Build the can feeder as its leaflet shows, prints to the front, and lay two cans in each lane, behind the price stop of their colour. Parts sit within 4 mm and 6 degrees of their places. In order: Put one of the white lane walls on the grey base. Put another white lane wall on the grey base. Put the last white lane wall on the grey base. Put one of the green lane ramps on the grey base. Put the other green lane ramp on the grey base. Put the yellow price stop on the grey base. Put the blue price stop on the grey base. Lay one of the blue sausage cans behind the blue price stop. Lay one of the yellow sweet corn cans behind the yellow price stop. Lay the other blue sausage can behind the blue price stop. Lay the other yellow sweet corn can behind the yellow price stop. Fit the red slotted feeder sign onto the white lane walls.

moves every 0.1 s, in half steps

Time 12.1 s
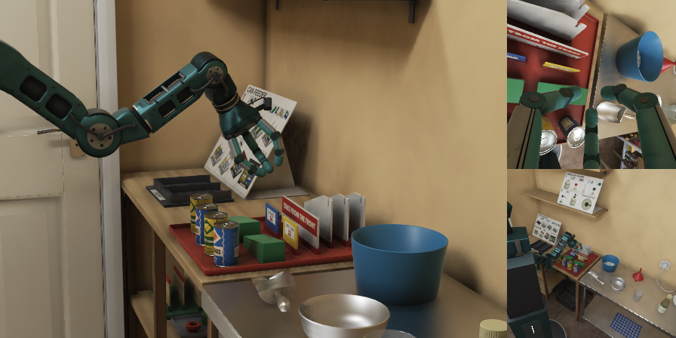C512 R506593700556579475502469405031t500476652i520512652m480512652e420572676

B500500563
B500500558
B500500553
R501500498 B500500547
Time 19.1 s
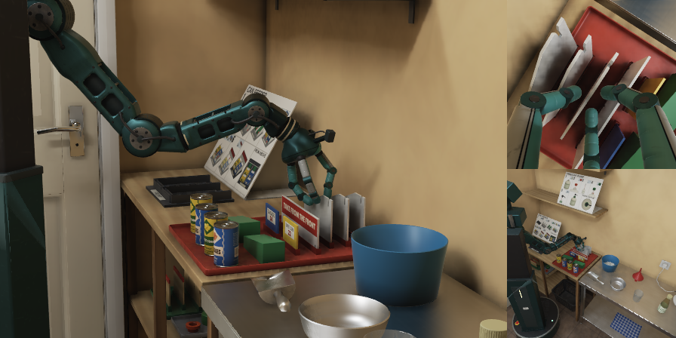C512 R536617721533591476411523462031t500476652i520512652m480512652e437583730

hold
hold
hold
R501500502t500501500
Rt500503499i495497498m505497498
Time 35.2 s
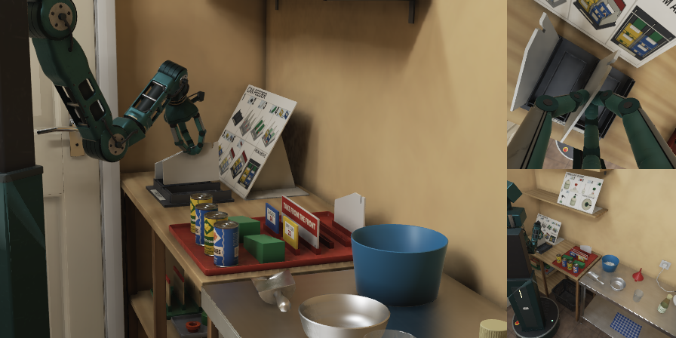C512 R459611826530594516535505406000t500488653i506503652m494503651e409594760

R501526498504498501500
R498516499
hold
hold
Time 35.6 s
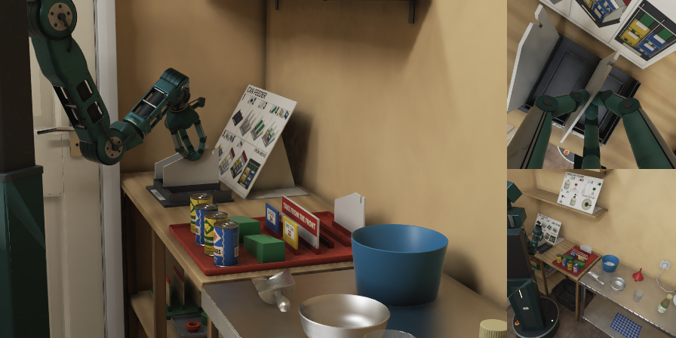C512 R459615826530594518535507407000t500488653i506503652m494503651e408595758

hold
R501510498
R500520500t500511495i487493492m511494493
R500516500t500504499i496497498m504498498
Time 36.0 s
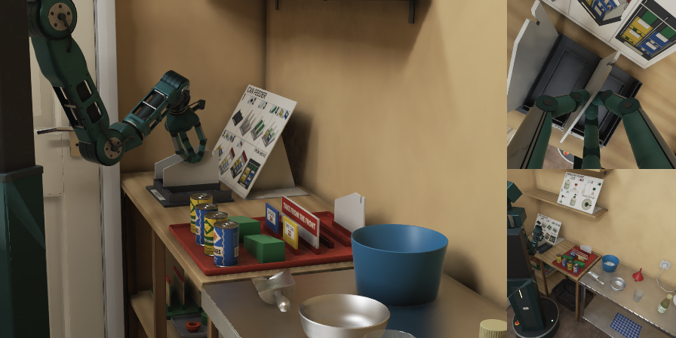C512 R459617826530594518535507407000t500488653i506503652m494503651e407595757

R500506500t500499500i501500500m499500500
R500502500i501501500
Rt500499499i501501499m499501499
Rt500498499i502501499m498501499
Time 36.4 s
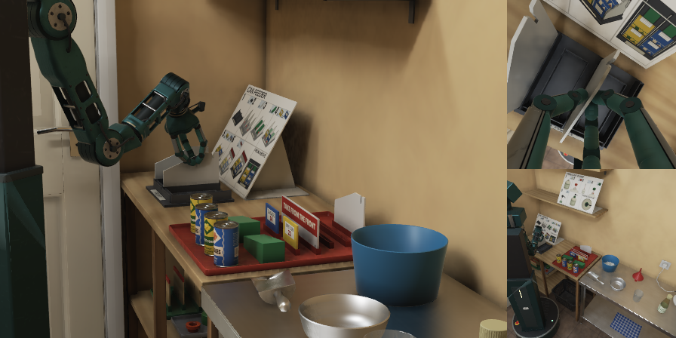C512 R459618826530594518535507407005t500485653i508504652m492504651e407595757

Rt500495499i506503499m494503500
Rt500492499i509505500m492504501
Rt500496500
Rt500500501m496502501
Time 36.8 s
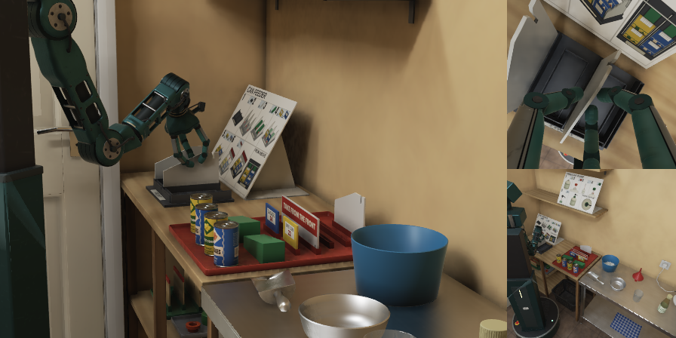C512 R459618826530594518535507407020t500479652i515509652m486508652e407595757

R500486500m498501501
R500462500t500501500
R509440490502504501500t500496499i504502500m495503500
R525428472502512499500t500496500
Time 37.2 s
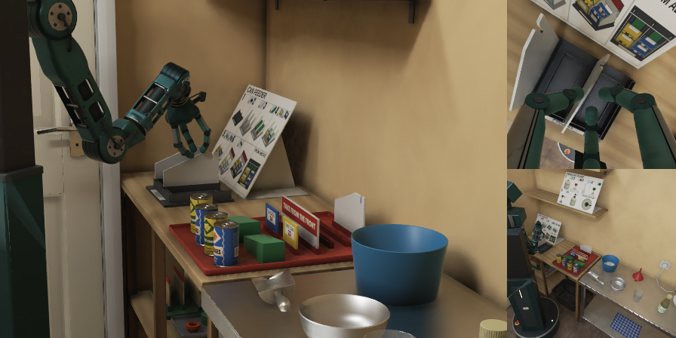C512 R460609825530593519534508406026t500478652i518510652m482510652e409594759

R549436452504524499500
R574460432504534501500t500499500
R588482419502538501500
R593494416502540501500
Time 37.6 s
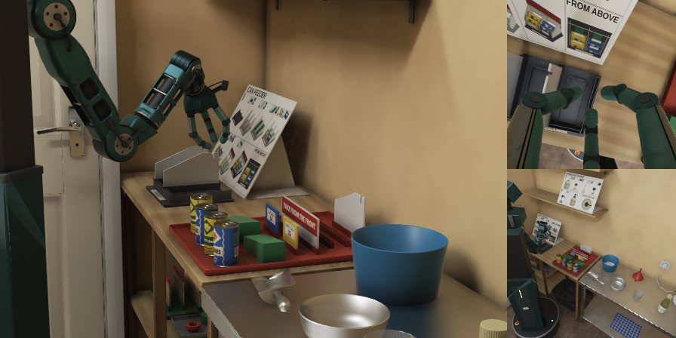C512 R474601811534593514513510401030t500476652i520512652m480512652e416592756

R593500416500542500500
R593502416500542500500
R593502416501540498500
R593504416501540498500
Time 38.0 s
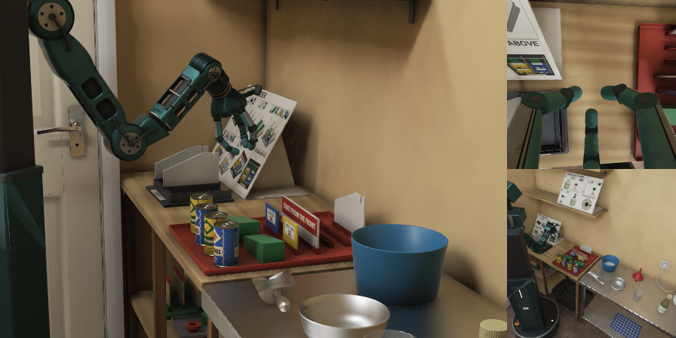C512 R496601791536593503479511403031t500476652i520512652m479512652e423590751

R591504416501542498500
R591504416502542499500
R591502414503540497500
R589502413501540496500
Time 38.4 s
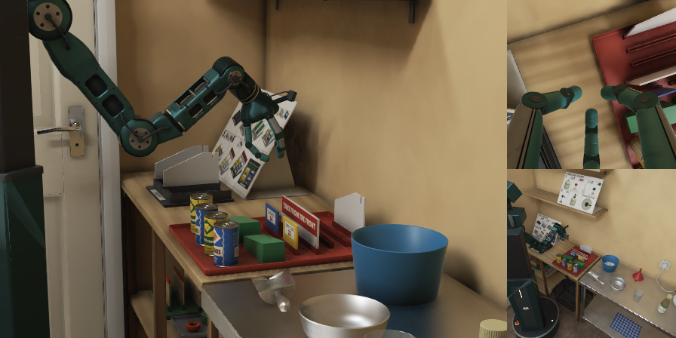C512 R515602771536593494451513414031t500476652i520512652m479512652e431587746

R589504413501540496500
R589504413503540497500
R588504411504540495500
R588502411504540495500
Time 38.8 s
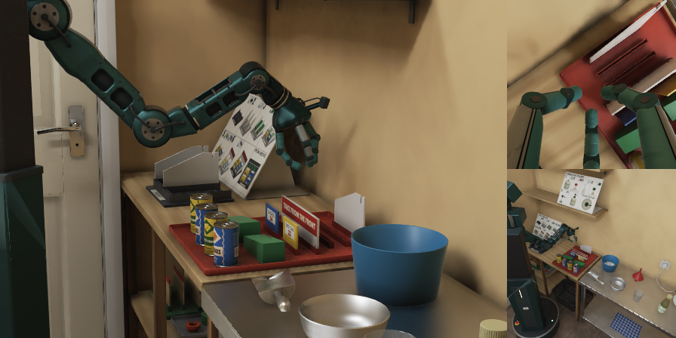C512 R534603752534593485428516433031t500476652i520512652m479512652e440580741

R586504410504538493500
R584506410502538492500
R576514416502536492500
R565524427502530492500
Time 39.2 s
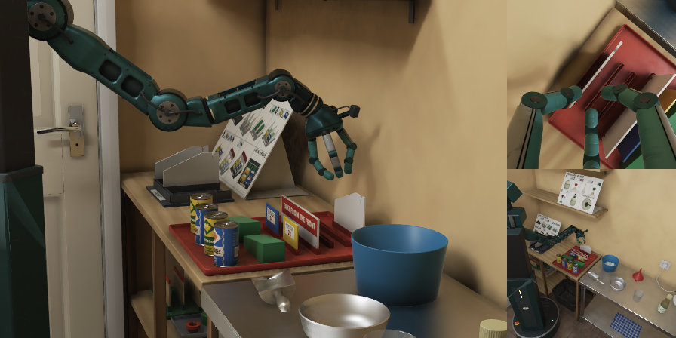C512 R551605732533592478413520455031t500476652i520512652m479512652e451569736

R542538448502520492500
R520548474501510496500
R506552495
R501546504
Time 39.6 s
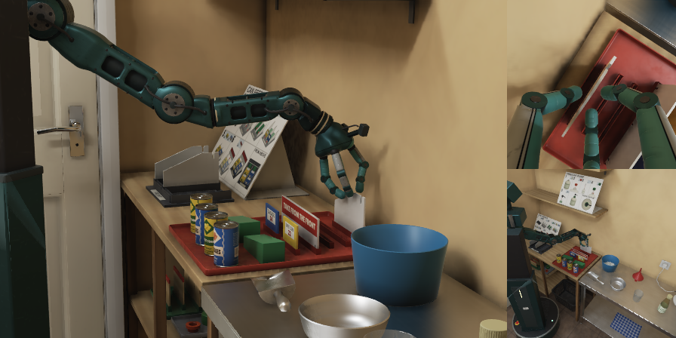C512 R555615727533592477410522461031t500476652i520512652m479512652e455564733

R499534504
R499516502501500498500
hold
hold
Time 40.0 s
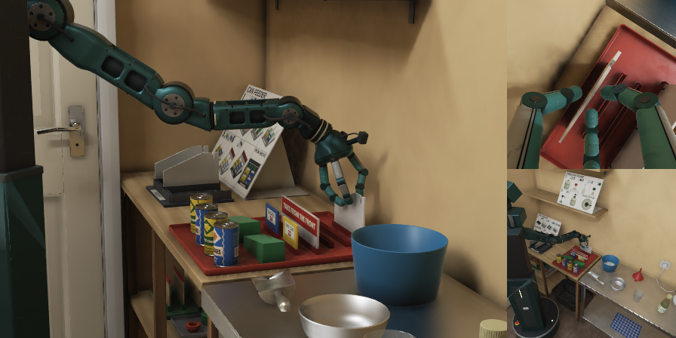C512 R555619727533591477411523462031t500476652i520512652m479512652e454565733

hold
hold
R501500504t500502500i498499500m502499500
Rt500502499i497498499m503498499
R501498502498500499500t500506498i492495497m508495497
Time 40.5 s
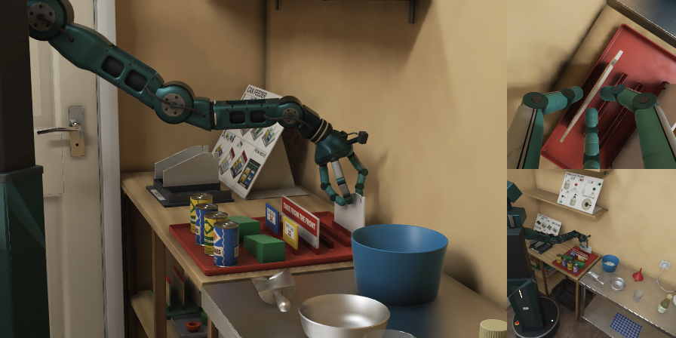C512 R555619728534591477411523461028t500478652i519511652m481511652e454565734

Rt500504500i497498500m503498500
Ri498499501m502499501
Rt500502502i499500502m501499502
Rt500503501i497499501m503498501
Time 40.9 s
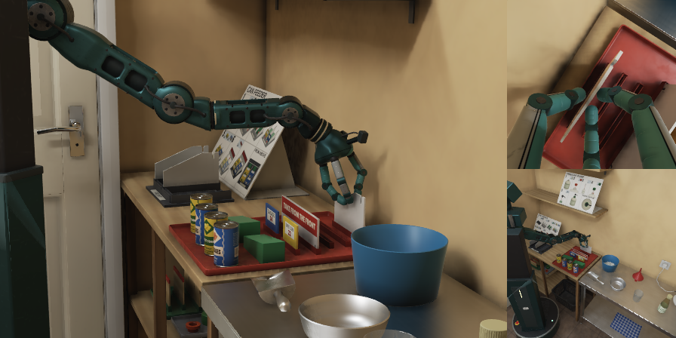C512 R556618728534591476411523461018t500482653i515509652m485509653e454565734

Rt500505500i496498500m504498500
Rt500506500i495497500m505497500
Rt500505500i496497500m505497500
Ri496497500m505497500
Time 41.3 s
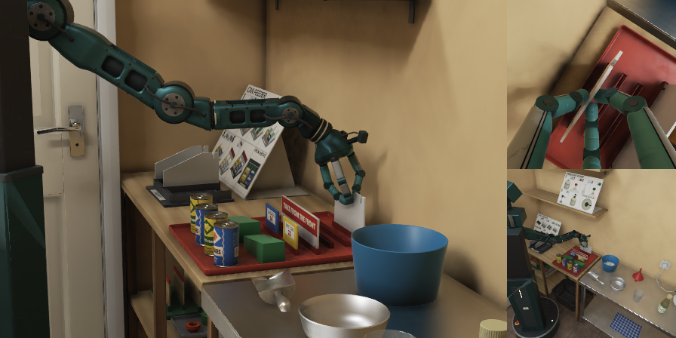C512 R556618728534591476411523461008t500487653i511506653m489506653e454565734

Rt500500499i495497499m506497499
Ri494497499m506496499
R500502500t500504498i497499498m503498498
Rt500510496i493496495m508495494
Rt500514493i487493491m514492490
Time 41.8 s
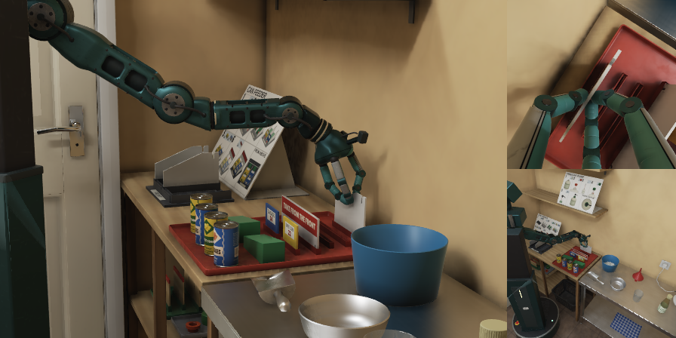C512 R556619728534591476411523461004t500487653i507504652m492504653e454565734

Rt500516492i484491489m517490488
R502496501i485491490m516491489
R502476501
R499454504500498500500
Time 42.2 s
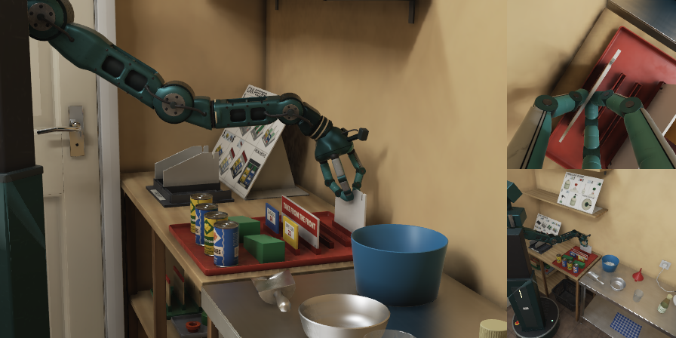C512 R556615728533591476411523461002t500487653i506503651m494504652e455564734

R484442520499490502500
R461442541496478505500
R434458564494468507500
R415478580492458506500
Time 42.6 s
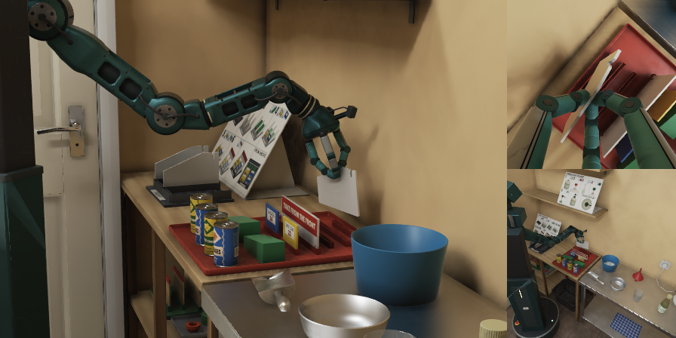C512 R546605738535591479419519445001t500488653i506503651m494503652e449571736

R404492587491454508500
R400496586491454508500
R399496583494452507500
R399498583494452507500
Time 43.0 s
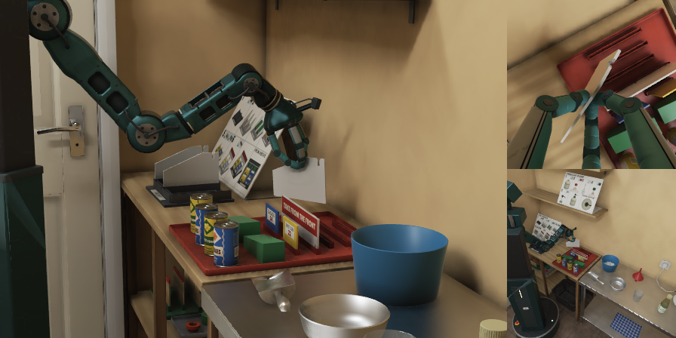C512 R525604757537592487442512419001t500488653i506503651m494503652e437583741

R400498581494452507500
R398498581494452507500
R398498581494452505500
R398498581494452505500
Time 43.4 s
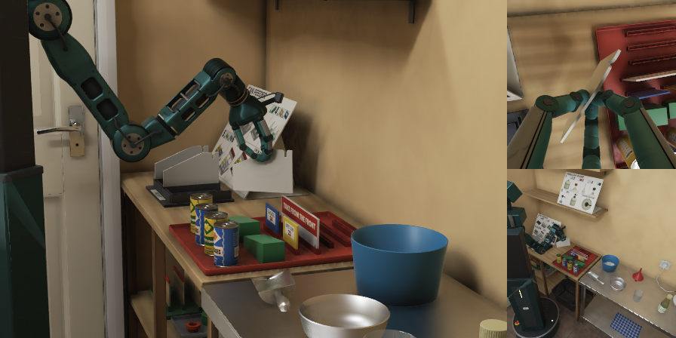C512 R504603774538592496473507404001t500488653i506503651m494503652e427589745

R398498581494450505500
R396498578494450505500
R396500578495450503500
R399502577495452503500
